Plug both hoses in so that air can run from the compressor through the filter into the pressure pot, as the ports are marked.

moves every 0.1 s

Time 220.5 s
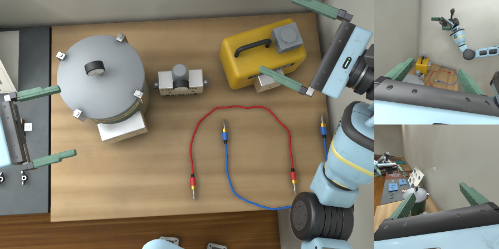C580 R537652315412511546539463584110e568701238 L447677283596511527527507404110e379712205

L500500500500500500460
L504503498500501500460
L511507495499504501460
L523514491499508503460
L533520487499512505460
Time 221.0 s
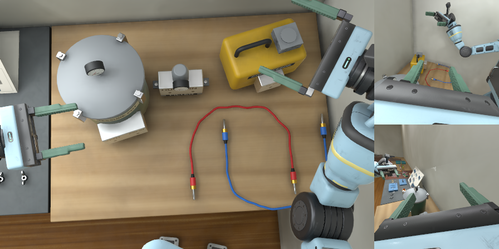C580 R536652315412511546539463584110e568701238 L454681280597514519518506402057e380712206

L540524483498516506500
L542525482498517506500
L541525482499517506500
L539525482500518507500
L537526483501518507500e524508526
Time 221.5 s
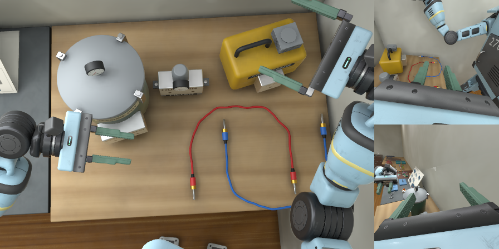C580 R536652315412511546539463584110e568701238 L476695271596526487485505401039e387714217

L536526484501518507500e527508525
L534525485502518507500e528506525
L532524486503518507500
L530526487503518507500
L529525489504518507500
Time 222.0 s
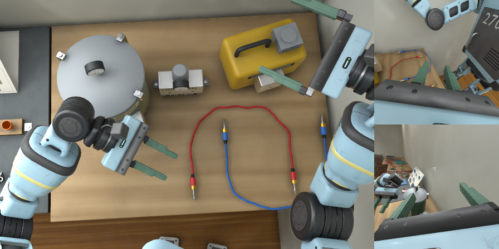C580 R537652315412511546539463584110e568701238 L492708263583537459455505411039e402718231

L527525490505518507500
L525525491506518507500
L523525492506518506500
L521526494506518505500
L518527495507518505500
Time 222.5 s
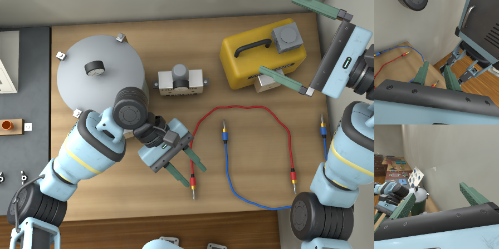C580 R537652315412511546539463584110e568701238 L507723259558552437424506435039e420717242

L516527497507519505500
L514528499507520504500e526486518
L511529501507520503500e522479520
L506530505506519503500e522477519
L502531507505520503500e525477517
